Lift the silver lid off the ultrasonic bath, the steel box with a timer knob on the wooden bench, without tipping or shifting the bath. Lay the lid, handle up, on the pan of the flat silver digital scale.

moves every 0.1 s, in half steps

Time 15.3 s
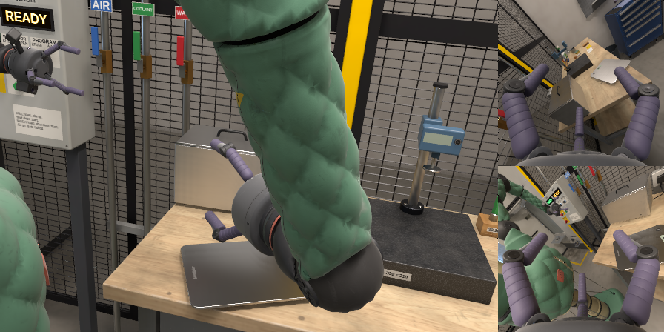C522 R499562392456507590590506543102e485481323 L404558509593507464464513408102e346475492

R499498499 L499498499500500500494
L507498501497498506500
L520502505493494513488
L538504512489488523500
L557510516486482531494
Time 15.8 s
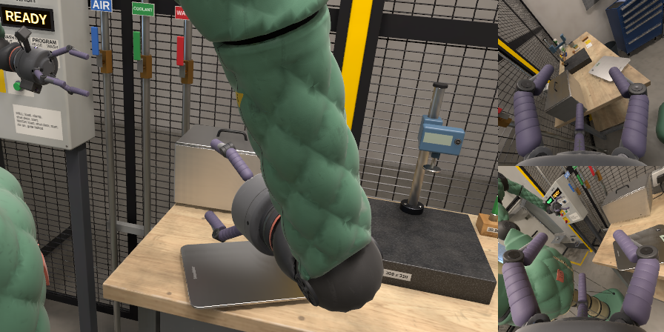C522 R499562392456507590590507543102e485482323 L408559510594514468467506406088e348473491

L570512520485480536500
L574512521486478537493
L575512520489478537500
L574512519492478537494
L575512517495478537500
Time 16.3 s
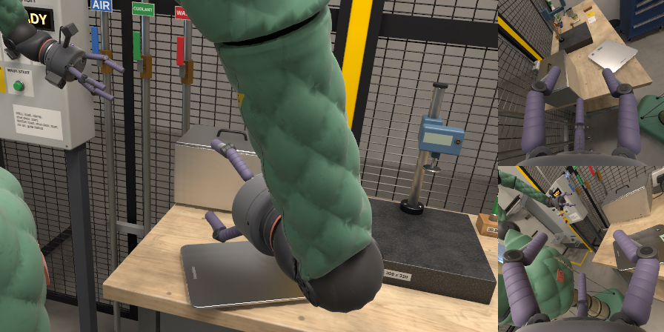C522 R499562392456507590590507543102e485481323 L425562515591537480483490402072e355465485

L575512517498476537494
L575512514499476535500
L574510513501476534494
L575510511502476532500
L577510513506476531494
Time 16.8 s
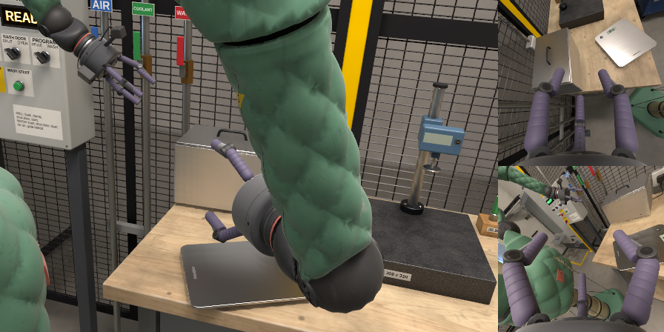C522 R499562392456507590590507543102e485481323 L442566518580560495503488401058e362459479

L575512511508474530500
L575512511509474528493
L574512510510474527500
L575512511513474524494
L577512513515472522500
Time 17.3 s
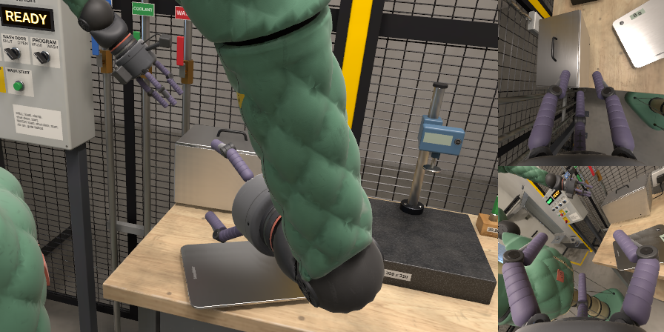C522 R499562392456507590590507543102e485481323 L459569521565574514523498403041e371458478

L575514511514472520494
L574514513514470520500
L574514513516470518494
L572516514519468515500
L572518517520468514494
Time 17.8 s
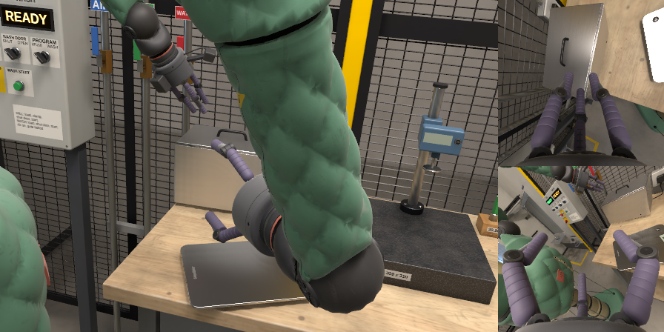C522 R499562392456507590590507543102e485481323 L476573524549579536544514411027e386464476

L570520520521466512500
L568524524521464510500
L564530529523462508500
L557534536523462505500
L546536542524460504500
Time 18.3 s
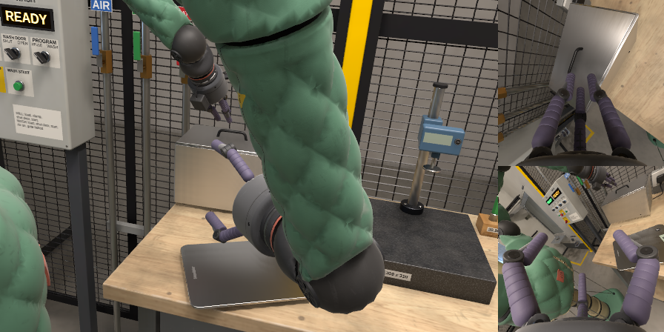C522 R500562392456507590590507543102e485481323 L491580530530575559565530430023e405477474

L533536543524460501500
R496496499 L518530536523464500500
L508522527518472498500
L500512517513482498500
hold
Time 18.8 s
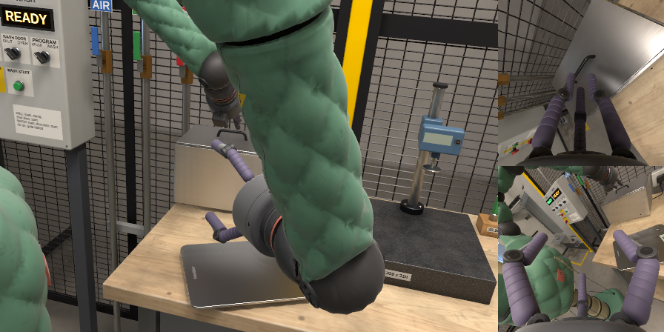C522 R499562392456507590590507543102e485481323 L495585536515566574578538451023e419490474

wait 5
L496496501
hold
hold
L496496501
hold
hold
L496514513500498500500
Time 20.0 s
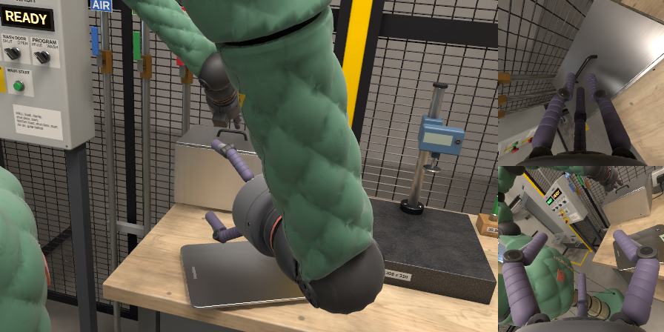C522 R499562392456507590590507543102e485481323 L494585537515565574579538451023e419490474

L496530527500496500500
L496544541
L497546547499496499500
L496538541
L498524531501500499477
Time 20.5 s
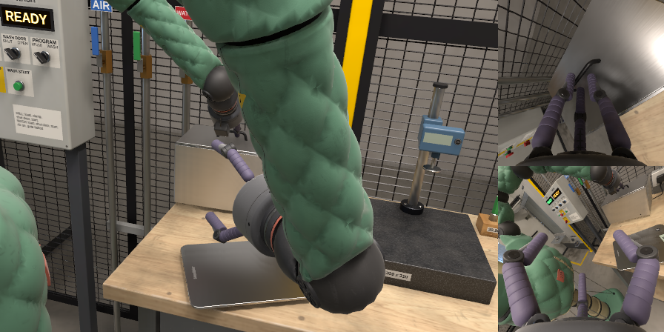C522 R500562392456507590590507543102e485481323 L495594545512566574580538453023e422498478

L497510517501500499500
L497502509
L497498503
hold
hold
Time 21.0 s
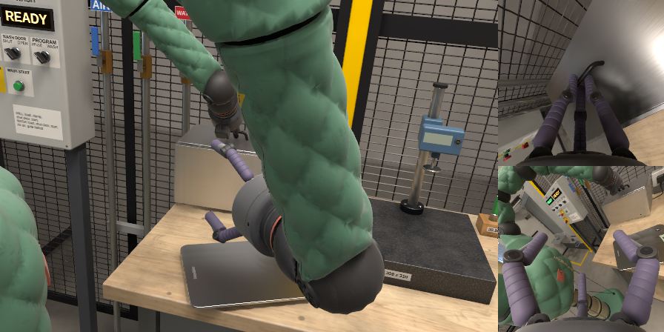C522 R499562392456507590590507543102e485481323 L495596547513566574580537453014e422500479

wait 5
L496496499
hold
hold
L497488497
L497478497
L499462496
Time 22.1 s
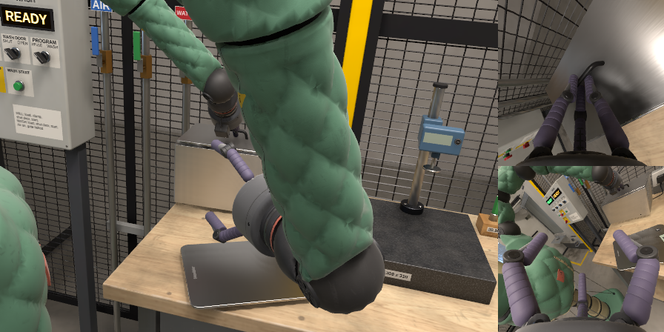C522 R499562392456507590590507543102e485481323 L495594547513566574580538453013e422499479

L498450493
L500446483
L501448476
L500462475
L500472477
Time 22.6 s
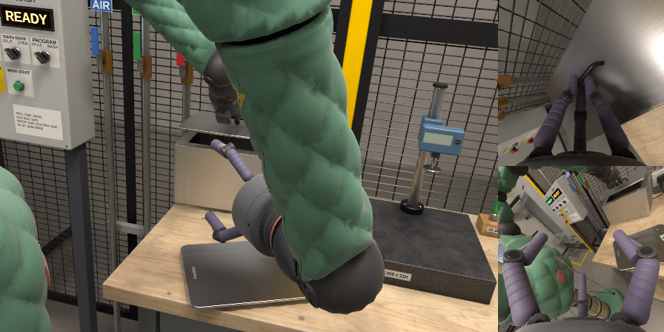C522 R499562392456507590590507543102e485481323 L495585543513566574580537453013e420492476

L498486484
hold
hold
hold
L498494479500508500500
L502494452500516500500
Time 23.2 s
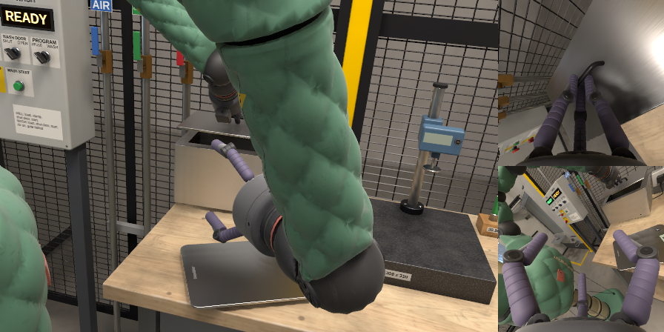C522 R500562392456507590590507543102e485481323 L495584540514566574579538451013e419491475

L506492416500526500500
L508490391500532500500
L508492377499536499500
L508496371499538499500
L508500371497538500500
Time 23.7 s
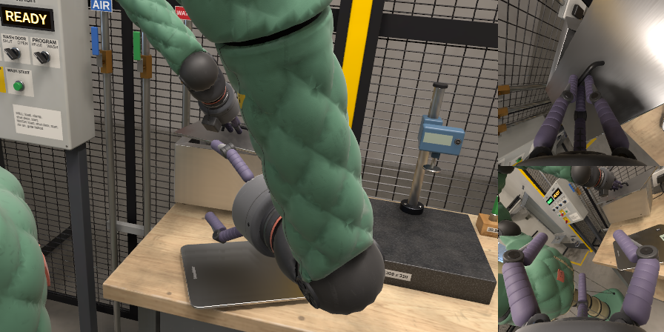C522 R499562392456507590590507543102e485481323 L497583515533566568564537433013e414483468

L508504371499538501500
L509510373499536501500
L509518373499536499500
L508526374499538499500
L508536377499538499500
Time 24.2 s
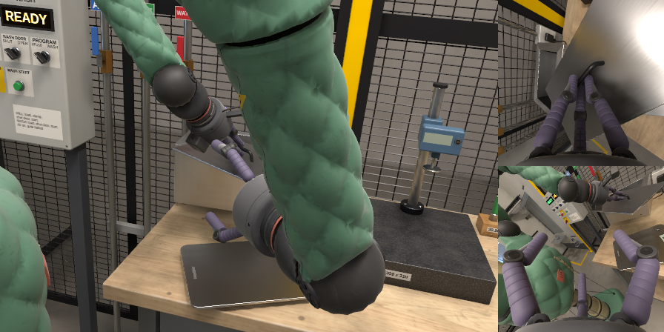C522 R500562392456507590590507543102e485481323 L499587487550566556543537417013e411481459

L506548384499538499500
L507562390499538499500
L507578401499538499500
L504590412499538499500
L503602428497538500500
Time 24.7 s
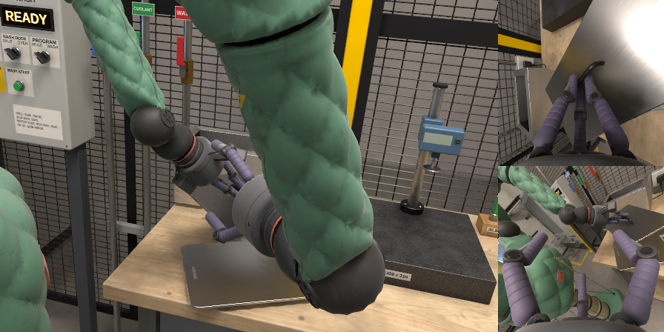C522 R500562392456507590590507543102e485481323 L501603464564566539518536408013e414489454

L500610442497538500500
L499612460499538499500
L497608472499536499500
L497592483499530499500
L496576490500522500500
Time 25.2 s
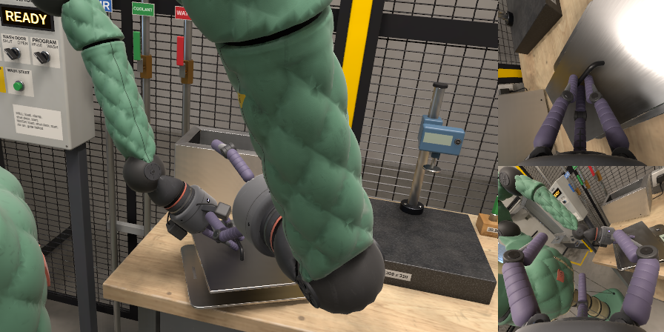C522 R500562392456507590590507543102e485481323 L502627456572567520493535407013e419507457

L497554497500512500500
L497536500
L497516503
L496504501
hold
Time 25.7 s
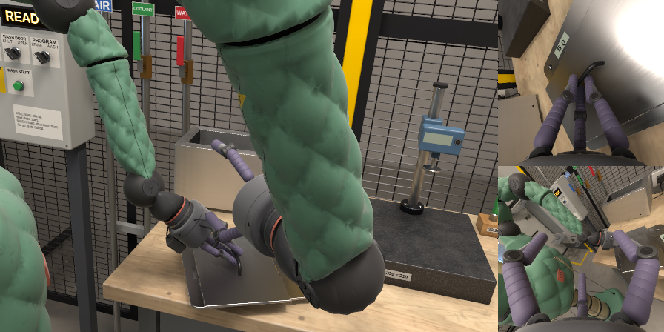C522 R499562392456507590590507543102e485481323 L502633456572567517490535407013e420514458

hold
L499498501
L499502501
L499504501
L496506501
L496508501
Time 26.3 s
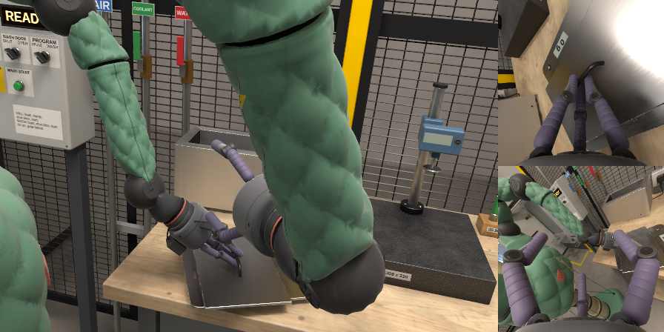C522 R500562392456507590590507543102e485481323 L502635456572567517490535407013e421515458

L496508499
L497506500
L497504500
L497506500
L497506500
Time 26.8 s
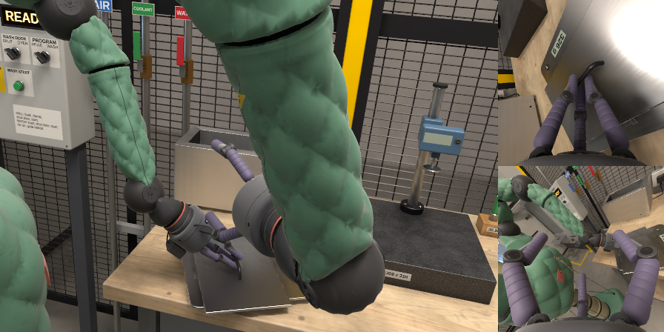C522 R499562392456507590590507543102e485481323 L502636456572567518490536407013e421517458

L497496500
hold
hold
hold
hold
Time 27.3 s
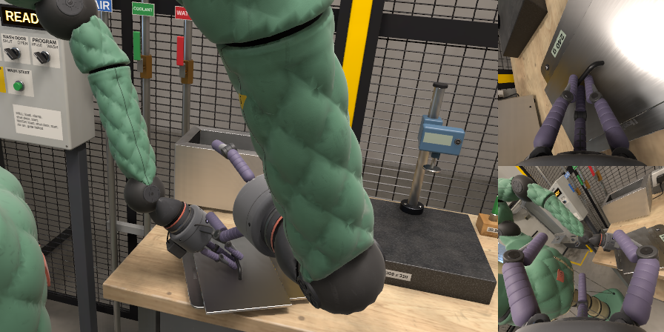C522 R500562392456507590590507543102e485481323 L502636456572567518490536407013e421517458

hold
L496498501499500499510
L496496501499500499509
hold
hold
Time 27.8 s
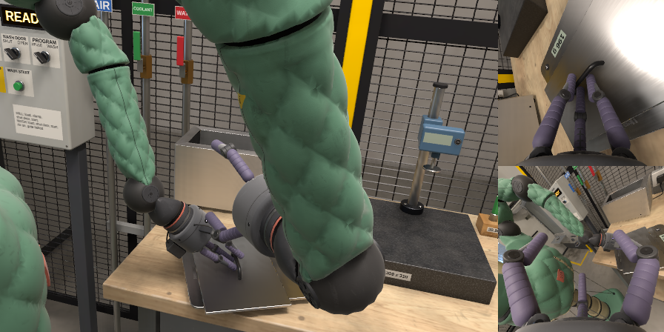C522 R499562392456507590590507543102e485481323 L502636456573566517490535407024e421517459

hold
hold
hold
hold
L489488497500500500503
L480476495500500500516
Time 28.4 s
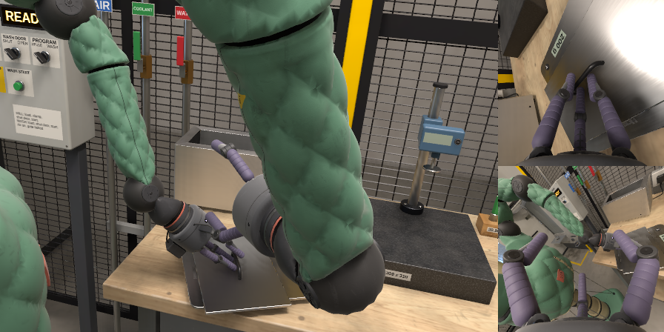C522 R500562392456507590590507543102e485481323 L502636456573567517490535407023e421517459

L464456491
L452438490500500500540e480440506
L440418487500500500540e468418505
L432404484500500500540e455404501
L433400486500500500540
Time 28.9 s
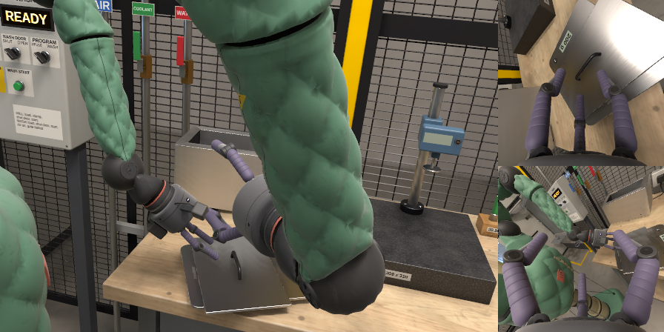C522 R500562392456507590590507543102e485481323 L491622453572567517490535407066e414502459

L439408485500500500536
L455426489
L469448492
L483470497
hold
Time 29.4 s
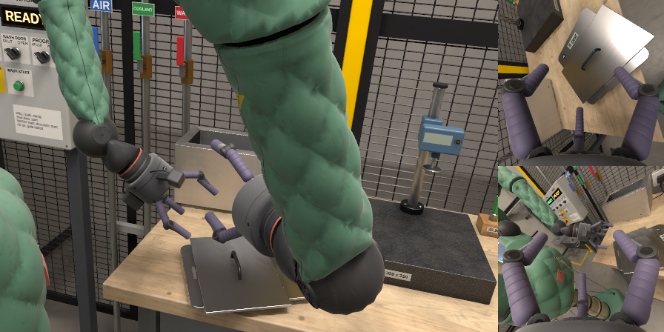C522 R499562392456507590590507543102e485481323 L482608451572567517490535407102e404488457

hold
hold
L497496500
hold
hold
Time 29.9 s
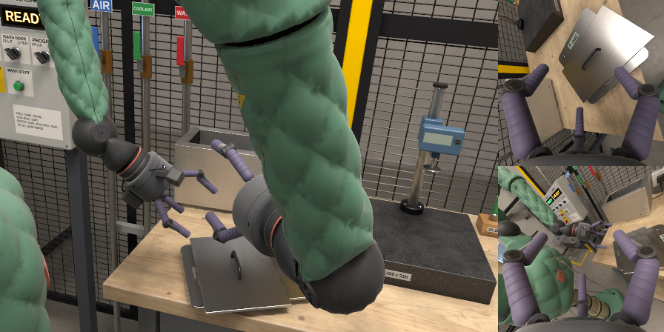C522 R499562392456507590590507543102e485481323 L482607451572567517490535407102e404488457

hold
hold
hold
hold
hold
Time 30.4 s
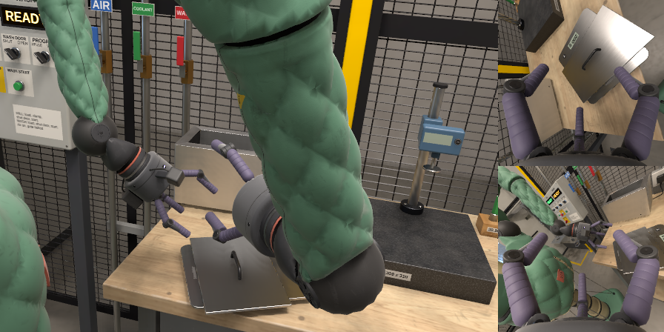C522 R499562392456507590590507543102e485481323 L482607451572567517490535407102e404488457

done
